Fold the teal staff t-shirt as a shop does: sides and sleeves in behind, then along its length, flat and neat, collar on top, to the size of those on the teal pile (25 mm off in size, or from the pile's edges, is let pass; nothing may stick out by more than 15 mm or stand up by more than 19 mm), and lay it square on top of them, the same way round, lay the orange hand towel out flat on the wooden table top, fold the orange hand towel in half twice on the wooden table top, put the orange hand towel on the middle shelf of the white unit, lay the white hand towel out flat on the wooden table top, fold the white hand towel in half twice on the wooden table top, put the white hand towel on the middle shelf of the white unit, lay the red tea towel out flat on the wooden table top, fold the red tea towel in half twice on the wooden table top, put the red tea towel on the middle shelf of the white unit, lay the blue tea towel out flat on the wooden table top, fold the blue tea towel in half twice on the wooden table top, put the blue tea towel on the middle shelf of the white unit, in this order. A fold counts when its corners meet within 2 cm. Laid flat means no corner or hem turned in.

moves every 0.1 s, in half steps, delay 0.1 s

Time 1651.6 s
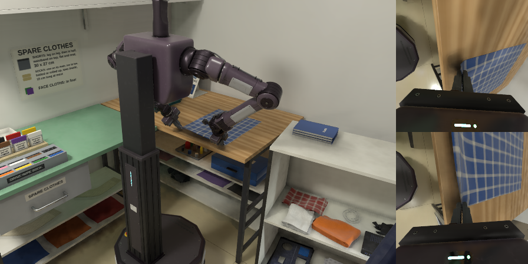C525 R542710653519581555552444564002e581611571 L484710701551581529553444564002e392613720

L497500500
L497500500
R500500497500500500520 L497500500500500500520
hold
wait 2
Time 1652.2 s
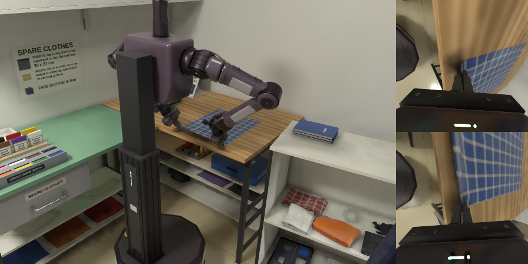C525 R542710653519581555552444564015e581611571 L483710701551581529553444564015e392613720

hold
hold
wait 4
R497498500
hold
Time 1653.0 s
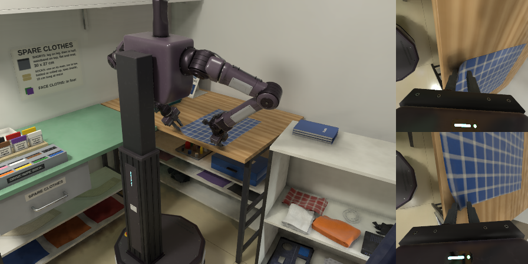C525 R542710653519581555552444564022e581611571 L483710701551581529553444564022e392613720

hold
hold
R495498494 L496498496
R492498491 L494498490
R488500487 L488500484
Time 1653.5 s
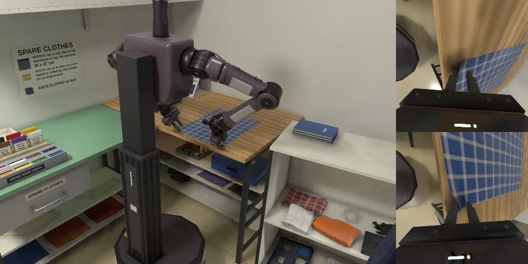C525 R541710652519581555552444564022e581611570 L483710700551581529553444564022e392613720

R484498479e492510488 L484500482
R480496475e490510480 L480496478
R479496473e490510482 L479494473
R480492478e495504488 L480490475
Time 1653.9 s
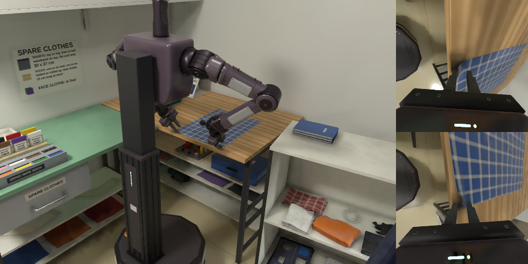C525 R538709647519581555552444564022e579613567 L479709696551581529553444564022e390614719

R484486482497500503503e499492490 L487486482497500503503
R491476492490500509500 L494478490490500509500
R497466500484500515506 L500466497482500513507
R503456503482500516500 L503454500479500516500
